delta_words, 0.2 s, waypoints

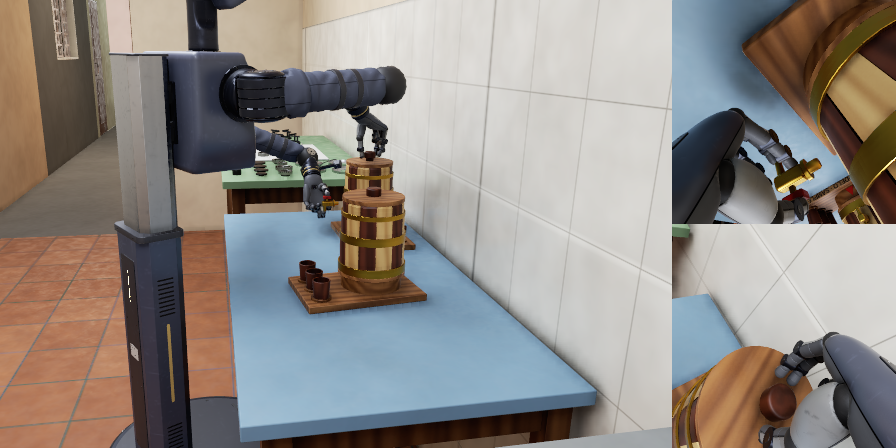R 111 294 1866, 1 100 1, 77 -2 64, 49, tips 15 14 125, 24 79 125, 6 79 126, -10 41 61, -21 40 55. L -21 453 1848, 29 4 -95, 2 -100 -4, 35, tips 15 -18 125, 21 -59 126, 4 -76 125, -12 -52 120, -28 -62 109. Base. Camera 559, 0 27 96, 100 -2 0

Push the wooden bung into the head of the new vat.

R down 1 tipaway 0 open 1t500500500i500500500m500501500r500500502l500500501 L left 1 up 1 tipaway 0 close 14t501477495i498513496m500509498r500500500l500500500
